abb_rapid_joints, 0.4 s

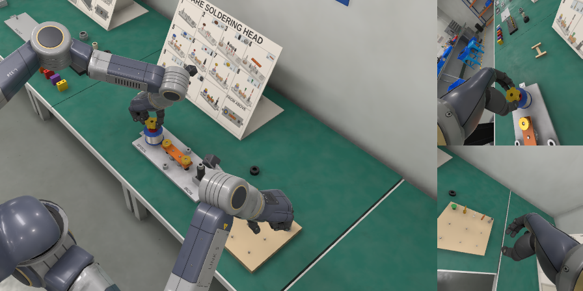R joints 74 74 -59 104 59 -92 30, 481 -393 191, 0 1 -100, 97 -25 0, 29, tips 15 24 125, 24 69 125, 6 69 125, -10 40 66, -21 39 59. L joints -1 98 -113 52 93 -109 150, 545 104 90, 0 0 -100, 21 -98 0, 30, tips 16 -25 124, 24 -70 125, 6 -69 126, -9 -41 57, -21 -41 52. Torso joints 503. Base. Camera 10 -756 1097, 45 49 -74, 73 -68 0
T_ROB_R: MoveAbsJ [74.3,74.3,-58.7,103.5,59.2,-91.8,29.9], vmax, fine, tool0;
T_ROB_R: g_MoveTo 29.5;
T_ROB_R: Set_thumb [15.0,24.2,124.6];
T_ROB_R: Set_index [23.6,68.7,125.1];
T_ROB_R: Set_middle [5.8,68.7,125.1];
T_ROB_R: Set_ring [-10.0,40.1,65.6];
T_ROB_R: Set_little [-21.3,38.5,59.2];
T_ROB_L: MoveAbsJ [-0.8,98.1,-113.3,52.4,93.3,-109.5,150.0], vmax, fine, tool0;
T_ROB_L: g_MoveTo 29.8;
T_ROB_L: Set_thumb [15.6,-24.5,124.3];
T_ROB_L: Set_index [24.1,-69.6,125.4];
T_ROB_L: Set_middle [5.8,-69.1,125.6];
T_ROB_L: Set_ring [-9.4,-41.1,57.3];
T_ROB_L: Set_little [-21.3,-40.7,52.4];
Set_torso [502.5];
Set_base [0.0,0.0,0.0];

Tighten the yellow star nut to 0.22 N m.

T_ROB_R: g_MoveTo 29.6;
T_ROB_R: Set_thumb [15.1,23.8,124.7];
T_ROB_R: Set_index [23.6,69.1,125.2];
T_ROB_R: Set_middle [5.8,68.8,125.1];
T_ROB_R: Set_ring [-10.2,40.8,64.9];
T_ROB_R: Set_little [-21.0,38.6,59.3];
T_ROB_L: MoveAbsJ [6.4,103.6,-114.6,73.0,83.4,-95.9,132.3], vmax, fine, tool0;
T_ROB_L: g_MoveTo 14.6;
T_ROB_L: Set_thumb [15.7,-39.6,120.3];
T_ROB_L: Set_index [23.4,-62.9,123.9];
T_ROB_L: Set_middle [5.7,-60.2,122.6];
T_ROB_L: Set_ring [-10.4,-42.0,56.5];
T_ROB_L: Set_little [-21.1,-41.2,51.3];
